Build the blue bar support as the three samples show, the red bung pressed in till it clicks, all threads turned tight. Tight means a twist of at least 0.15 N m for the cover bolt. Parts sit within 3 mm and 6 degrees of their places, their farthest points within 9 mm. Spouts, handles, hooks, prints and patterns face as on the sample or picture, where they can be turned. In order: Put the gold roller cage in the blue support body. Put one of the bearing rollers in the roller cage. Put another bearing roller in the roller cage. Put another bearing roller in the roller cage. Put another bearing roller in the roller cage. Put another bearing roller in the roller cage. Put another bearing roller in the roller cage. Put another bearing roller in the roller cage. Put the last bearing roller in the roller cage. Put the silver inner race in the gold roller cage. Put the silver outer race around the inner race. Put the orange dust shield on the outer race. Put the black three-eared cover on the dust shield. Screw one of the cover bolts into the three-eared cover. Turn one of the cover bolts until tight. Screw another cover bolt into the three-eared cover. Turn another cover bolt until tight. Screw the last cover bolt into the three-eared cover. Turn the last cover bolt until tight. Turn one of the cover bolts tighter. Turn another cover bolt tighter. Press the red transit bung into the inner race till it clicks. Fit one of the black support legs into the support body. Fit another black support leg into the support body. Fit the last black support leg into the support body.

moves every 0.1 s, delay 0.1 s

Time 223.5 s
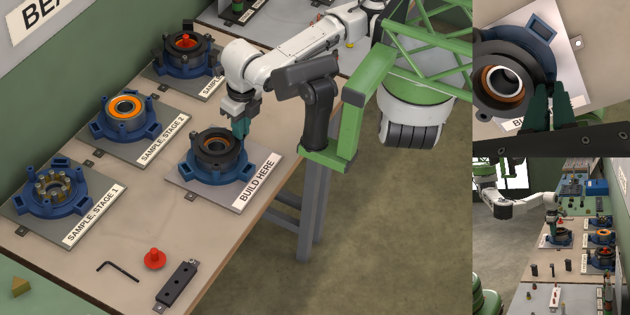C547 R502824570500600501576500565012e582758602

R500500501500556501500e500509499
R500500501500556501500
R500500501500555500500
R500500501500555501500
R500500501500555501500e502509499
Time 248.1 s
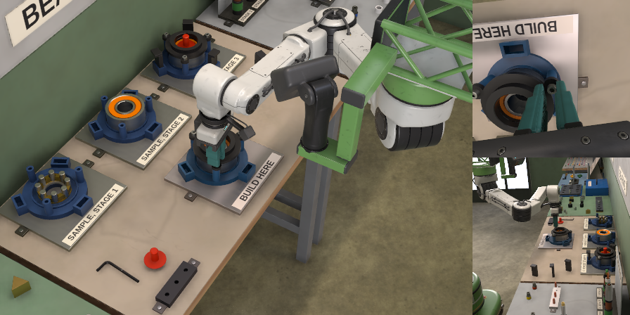C547 R488822546500600500457500410017e556767597

R500499500500443500500
R500499500500444500500
R500500500500444500500e498491500
R500500500500444500500
R500499500500443500500
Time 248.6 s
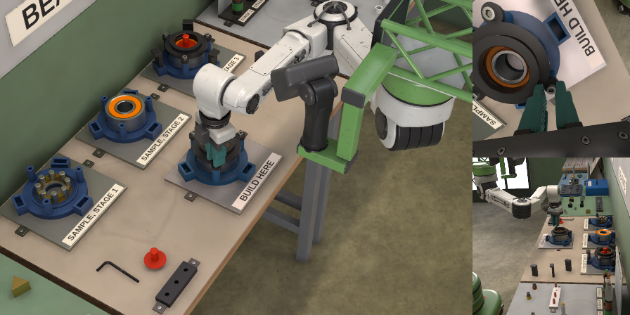C547 R488822546500600500556500417017e556762598

R501500500500443500500
R501500500500444500500e500490501
R500500500500444500500
R500499500500443500500
R500499500500443500500
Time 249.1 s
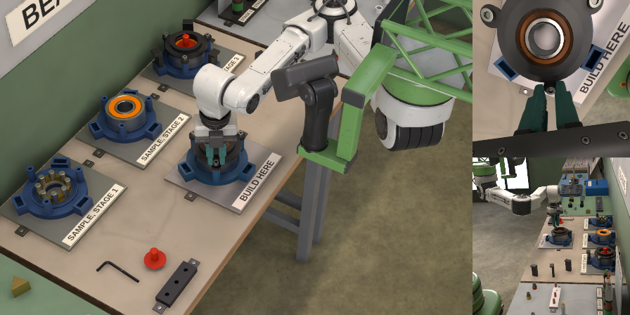C547 R488822546500600500599500516017e556758598

R500499500500444500500e499492500
R500500500500444500500
R500500500500444501500
R500500500500443500500e499492500
R500499500500443500500
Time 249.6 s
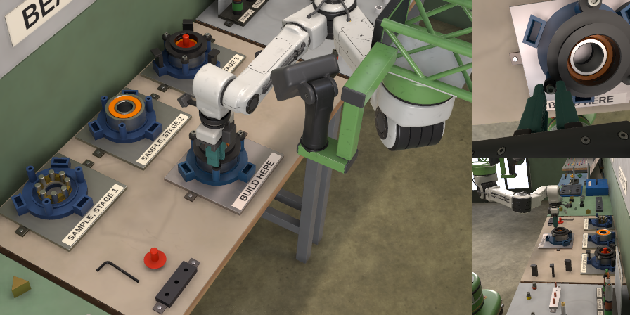C547 R488822546500600500537500593017e556755598

R500500499500447500500
R501504499500467500500
R500507500500488500500
R500506500500498500500
hold
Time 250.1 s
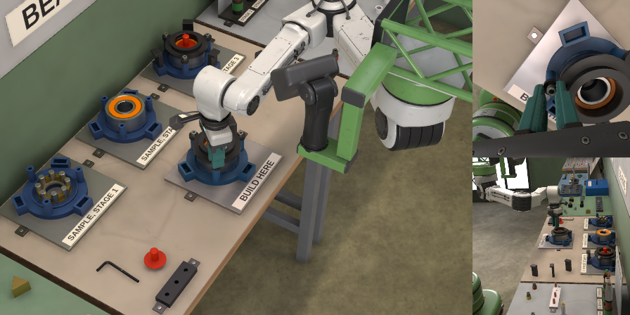C547 R488823546500600500467500594017e555754598

hold
R500499500500500500491
hold
R500500500
hold
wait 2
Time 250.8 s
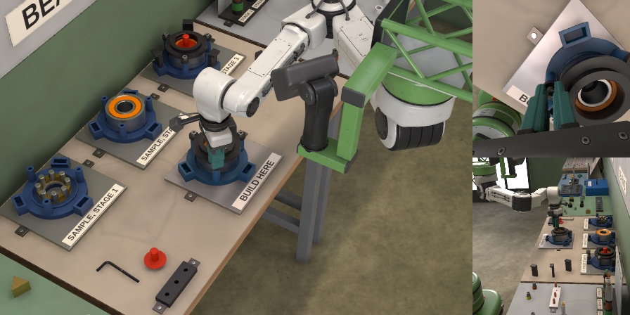C547 R488824546500600500467500594012e555754598

hold
R500500500500500500495
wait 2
R500500500500523500500e500502500
R500500500500546501500
R500500500500556501500e503506501
R500500500500556500500
R500500500500557500500
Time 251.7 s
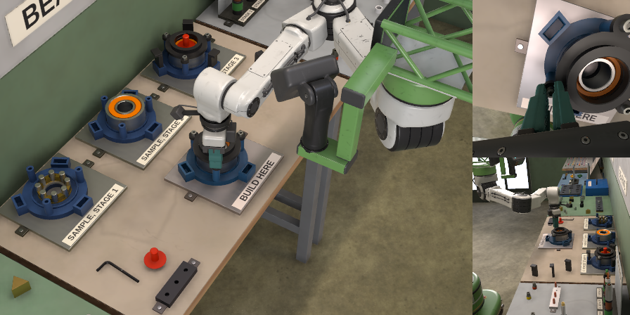C547 R488824546500600500509500600012e556756598

R500500500500557500500
R500500500500556500500e501507500
R500500500500556500500
R500500500500557500500
R500500500500557501500
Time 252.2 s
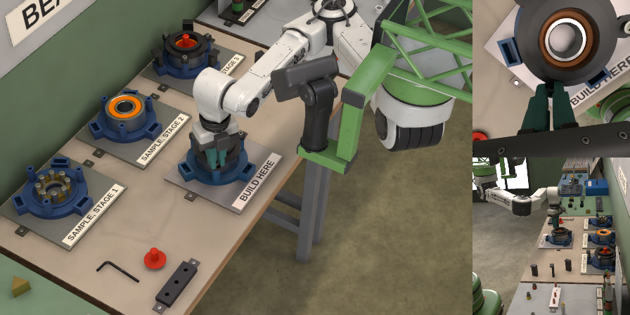C547 R488824546500600500594500534011e556760598

R500500500500556501500e503509500
R500500500500556500500
R500500500500557500500
R501500500500557500500e501509499
R501500500500556500500
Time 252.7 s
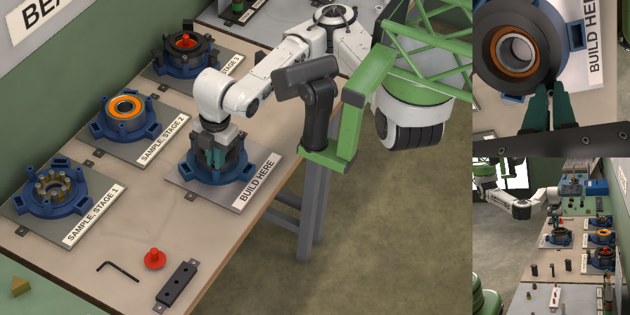C547 R488824546500600500577500436012e556766598

R501500500500556500500
R501500500500557500500e502510499
R501500500500557500500
R501500500500556500500
R501500500500556500500e501511498
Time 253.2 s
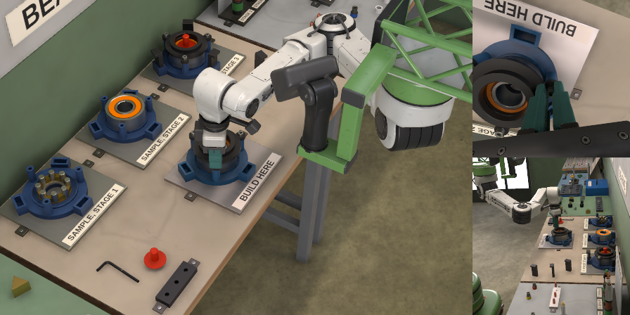C547 R488824546500600500484500401011e557771597

R500500500500556500500e501506499
R500500500500556500500e500493502
R500500500500557501500e501494502
R500500500500557501510
R500500500500557501505
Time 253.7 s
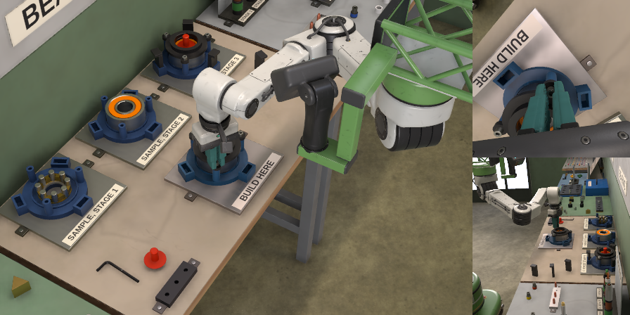C547 R488824546500600500412500453011e557772596

R500500500500553501500e501512497
R500500500500533500500
R500500500499512500500
hold
hold
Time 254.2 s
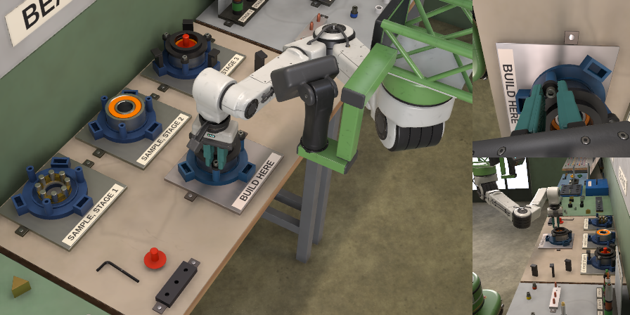C547 R488824546500600500405500533017e557777595

hold
hold
R501494499
R501490499500496500500
R500492500501477500500
R500497500501457500500e499488503
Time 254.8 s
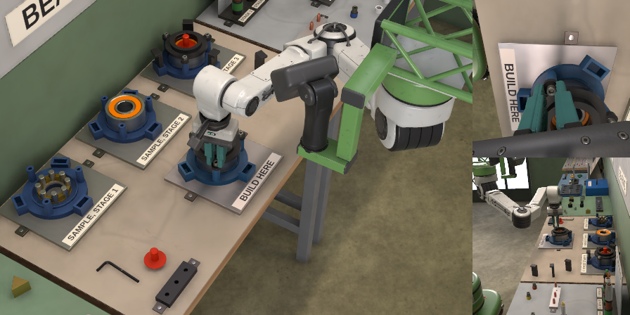C547 R488822546500600500405500531016e557776596

R500500500500446500500
R500500500500444500500
R500500500500444500500e500489502
R500499500500444499500
R501499500500444499500
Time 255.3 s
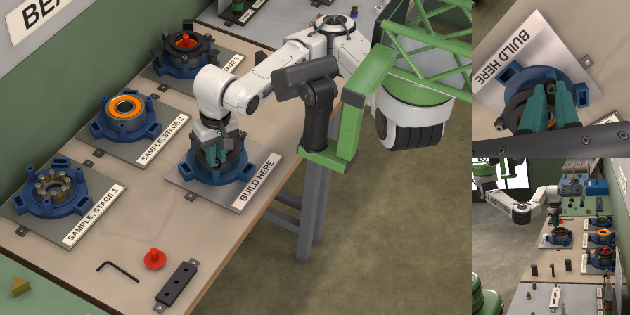C547 R488822546500600500418500443016e557771597

R500500499500443500500e500491502
R500500500500443500500
R500500500500444500500
R500500500500444500500e499489501
R501499500500444500500
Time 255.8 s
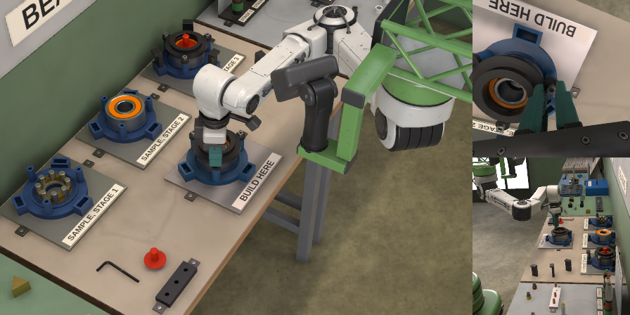C547 R488822546500600500497500400016e556766598

R500499500500444500500
R500500500500444500500
R500500500501443500500e499490501
R500499500500443500500
R500499500500444500500
